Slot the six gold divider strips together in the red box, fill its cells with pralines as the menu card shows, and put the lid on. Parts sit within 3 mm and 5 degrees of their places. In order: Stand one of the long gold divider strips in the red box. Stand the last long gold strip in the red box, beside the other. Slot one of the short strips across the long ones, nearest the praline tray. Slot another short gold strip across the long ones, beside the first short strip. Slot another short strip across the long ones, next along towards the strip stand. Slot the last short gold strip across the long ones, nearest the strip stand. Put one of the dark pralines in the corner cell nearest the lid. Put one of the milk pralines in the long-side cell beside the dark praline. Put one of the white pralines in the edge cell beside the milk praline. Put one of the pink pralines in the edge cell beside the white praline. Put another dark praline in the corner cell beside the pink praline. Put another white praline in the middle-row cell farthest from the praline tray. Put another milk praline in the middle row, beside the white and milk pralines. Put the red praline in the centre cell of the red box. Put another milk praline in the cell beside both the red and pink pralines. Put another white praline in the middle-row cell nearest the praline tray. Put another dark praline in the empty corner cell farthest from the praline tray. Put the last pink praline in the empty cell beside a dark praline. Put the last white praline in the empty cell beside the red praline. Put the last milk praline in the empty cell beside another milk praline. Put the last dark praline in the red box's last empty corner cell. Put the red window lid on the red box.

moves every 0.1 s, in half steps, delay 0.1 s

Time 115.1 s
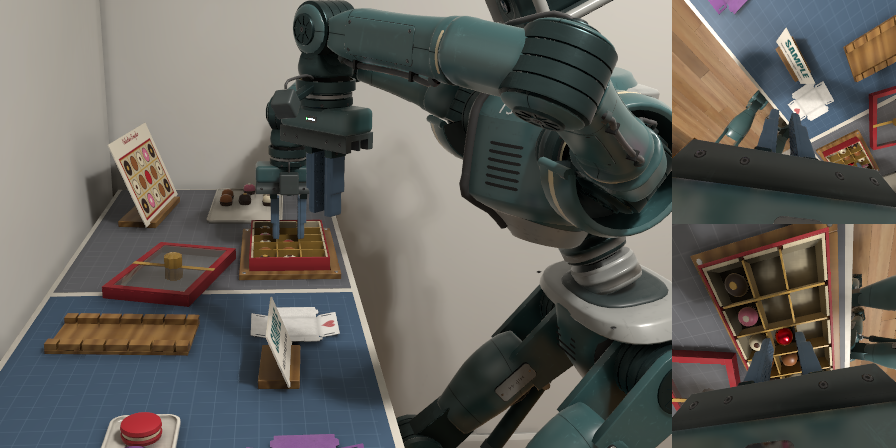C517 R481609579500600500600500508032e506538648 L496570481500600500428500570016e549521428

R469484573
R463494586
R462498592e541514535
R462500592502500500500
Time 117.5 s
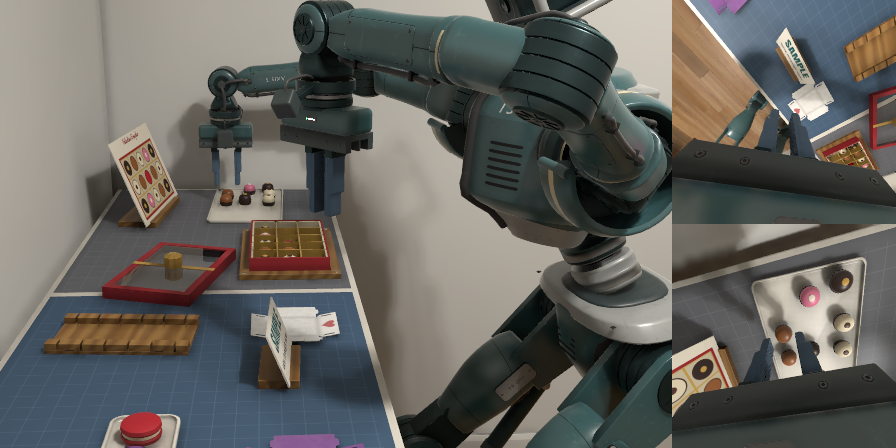C517 R442608664500600500600500508032e517547659 L496570481500600500428500570016e549521428

R500526500
R500520500
R500512500
hold
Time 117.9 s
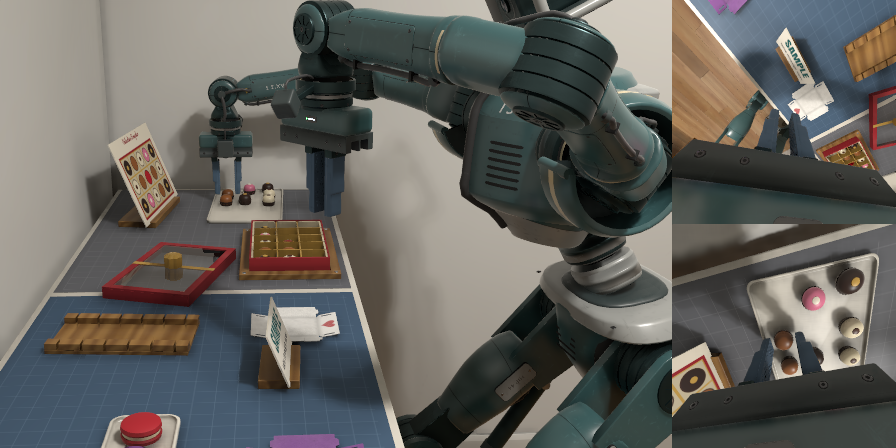C517 R442614664500600500600500508032e516548659 L496570481500600500428500570016e549521428

hold
R500498500500500500497
R500500500500500500496
R500500500
R500500500500500500497
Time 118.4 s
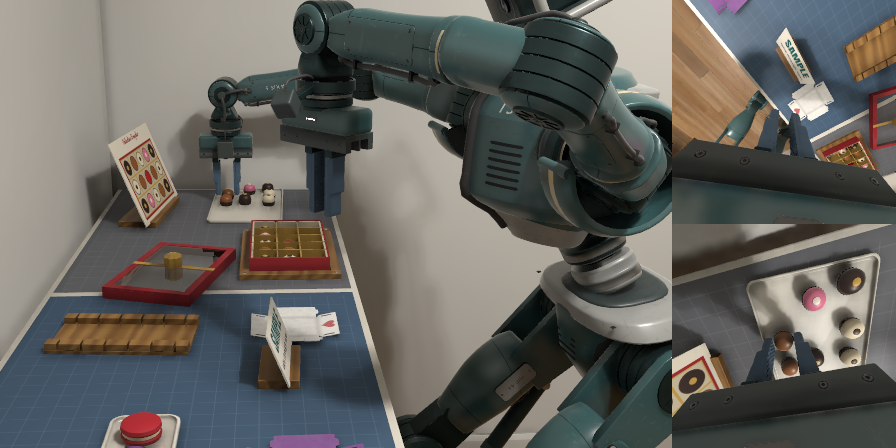C517 R442614664500600500600500508028e516549659 L496570481500600500428500570016e549521428

hold
hold
R500500500500500500497
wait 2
R506478487
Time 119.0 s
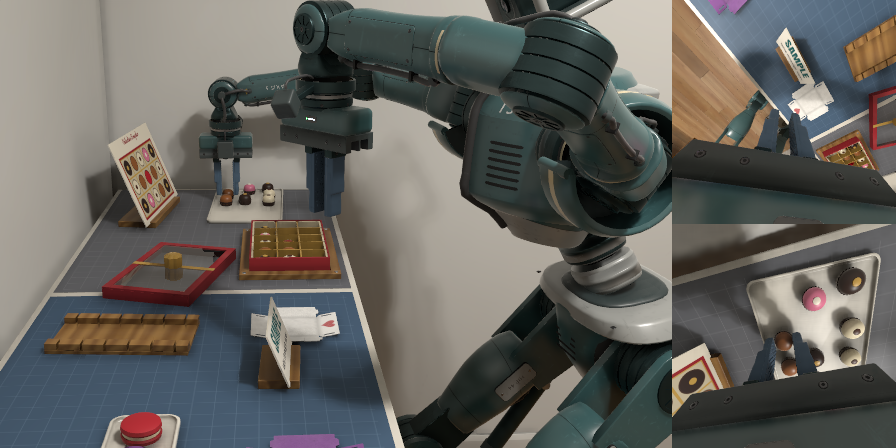C517 R442614664500600500600500508025e516549659 L496570481500600500428500570016e549521428

R514456470
R527450444e531484518
R538460420e535486520
R544474407
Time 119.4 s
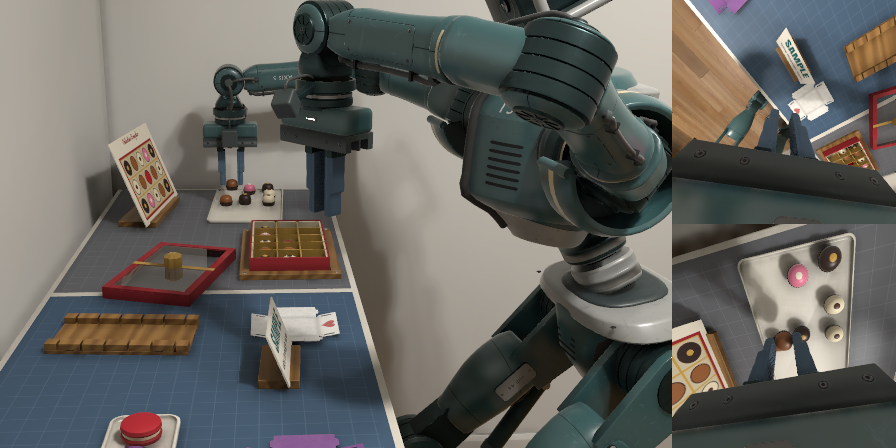C517 R446605655499600500600501509025e520546661 L496570481500600500428500570016e549521428

R548486403
R548494403
R547498401500500500500
R547500399
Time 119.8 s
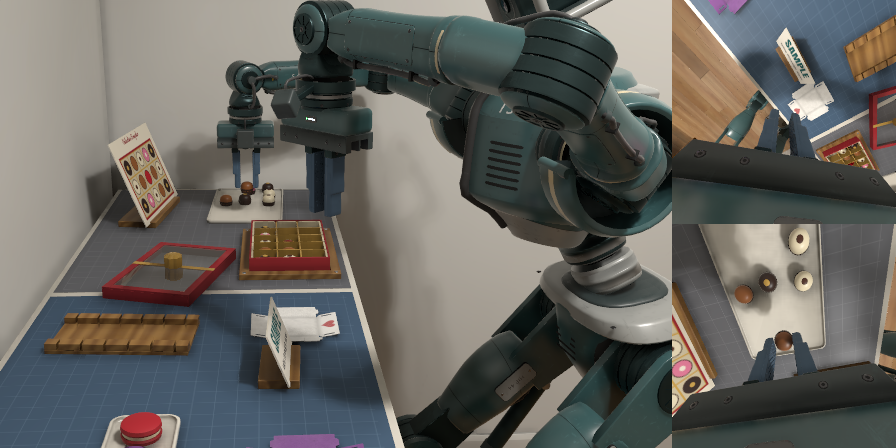C517 R457602634500600500600500509025e526546665 L496570481500600500428500570016e549521428

R547500401
R547502399e482486488
R545502399e476478483
R545502401e471478480
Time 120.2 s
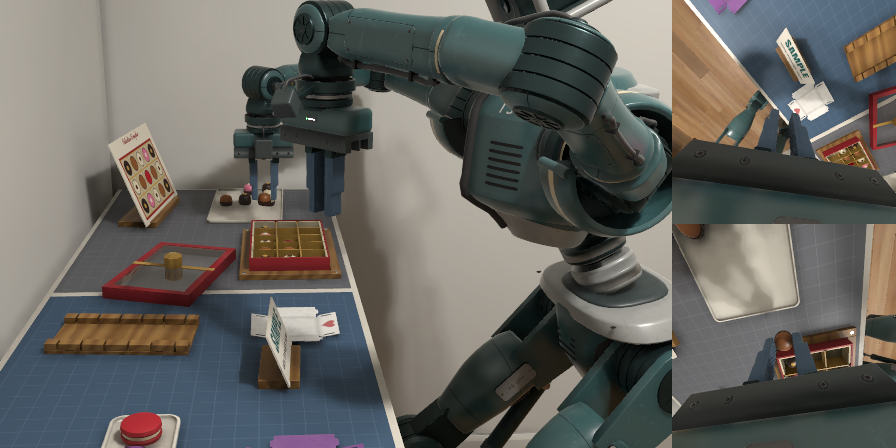C517 R468603612500600500600500509025e524545663 L496570482500600500428500570016e549521428

R546506403498500500500e464482473
R543512412e464482471
R536520425
R520530455
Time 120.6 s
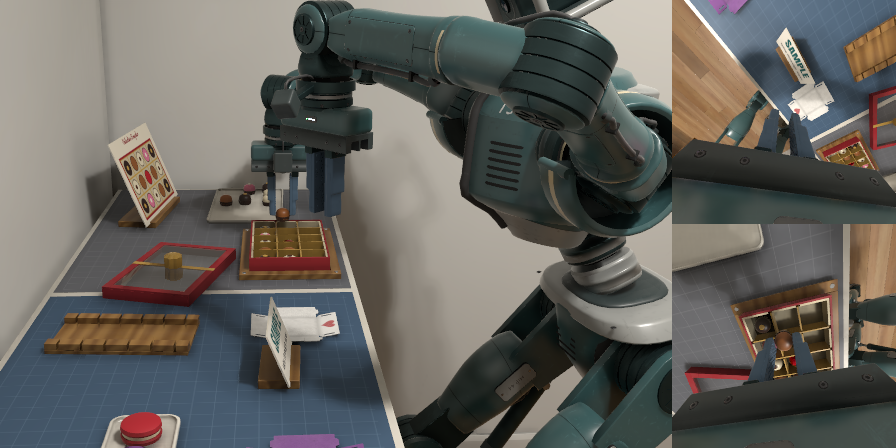C517 R478604592500600500600500508025e516540657 L496570481500600500428500570016e549521428

R508536483
R502526498
hold
hold
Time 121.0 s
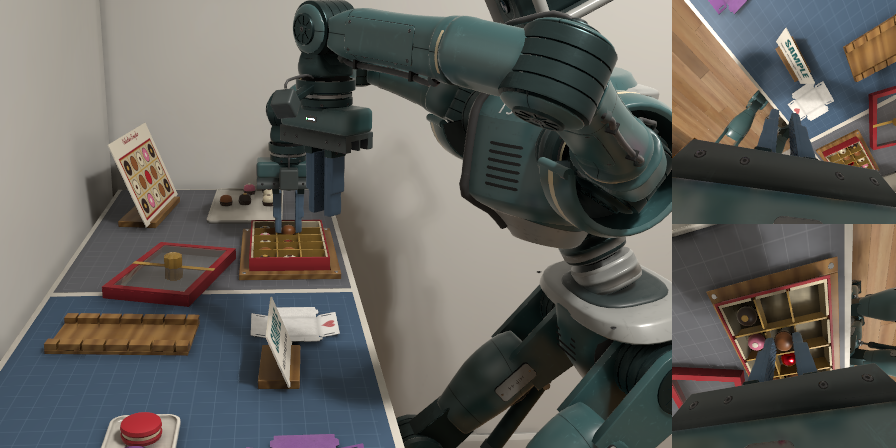C517 R480610588500600500600500508025e512541654 L496570482500600500428500570016e549521428

hold
R498498500
hold
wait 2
R500500500500500500507
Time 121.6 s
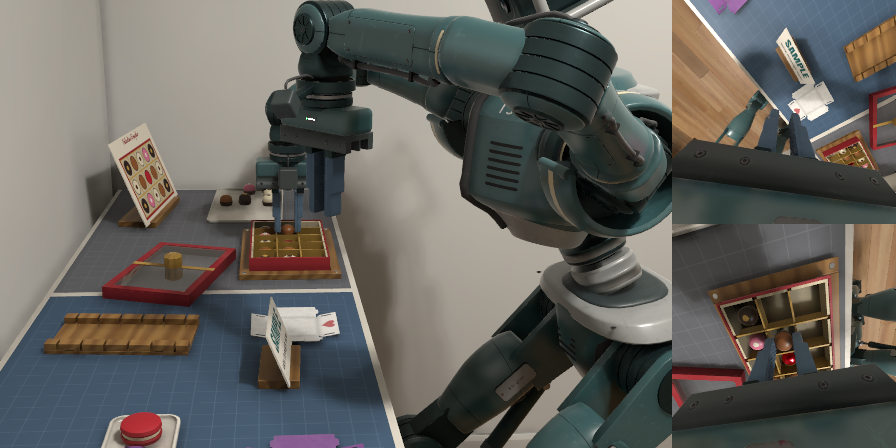C517 R480610588500600500600500508025e512541654 L496570481500600500428500570016e549521428

hold
hold
hold
R498494512
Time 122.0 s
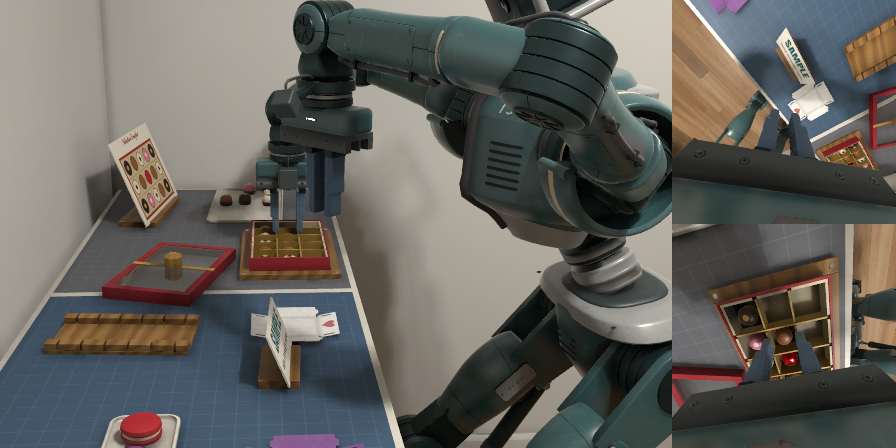C517 R480610588500600500600500508032e512541654 L496570481500600500428500570016e549521428

R494480531
R488476558
R483484585
R480494604
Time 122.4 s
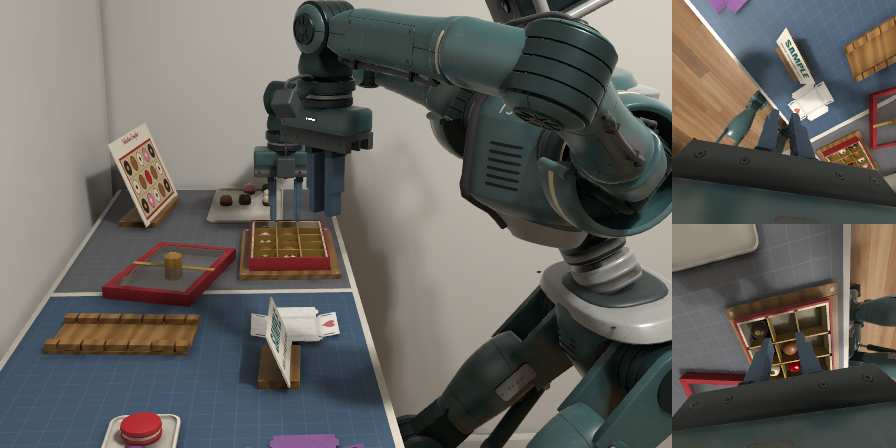C517 R478606597500600499600500508032e517542659 L496570481500600500428500570016e549521428

R480498608502500500500
R480500606
R478500606
R478502606
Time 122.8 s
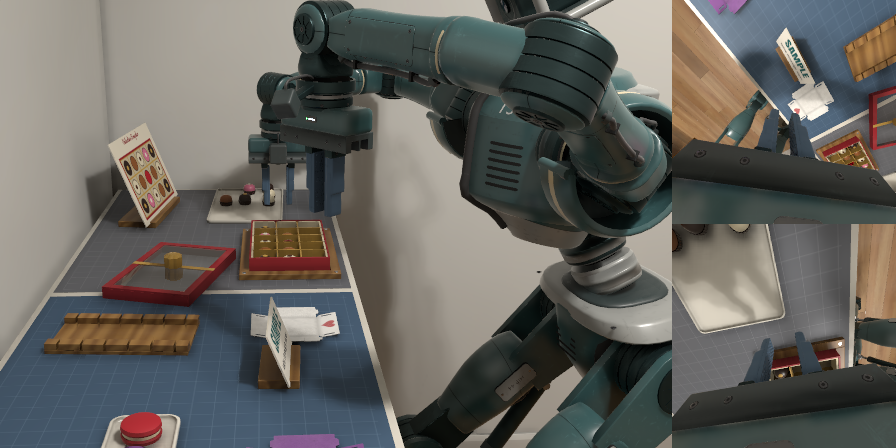C517 R473606620500600500600500509032e530549667 L496570481500600500428500570016e549521428

R478502608
R481502599500500498500
R484506589
R486510575502500500500
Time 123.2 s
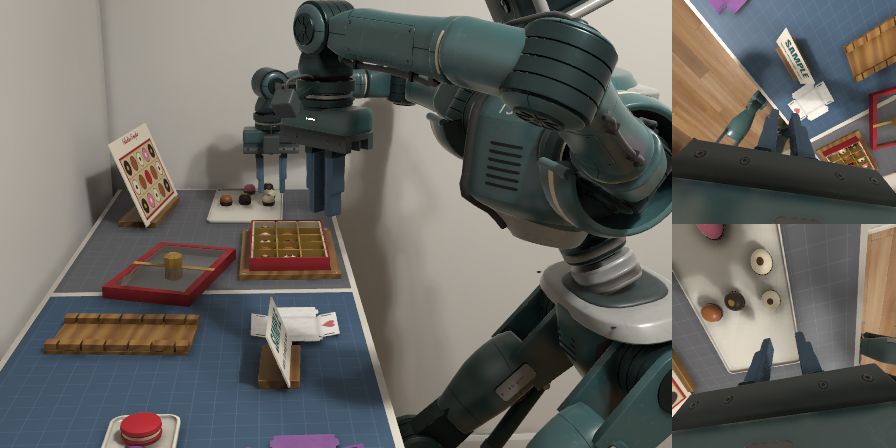C517 R468606643500600499600500508032e537553670 L496570481500600500428500570016e549521428

R487512556
R492510533
R496504513
hold
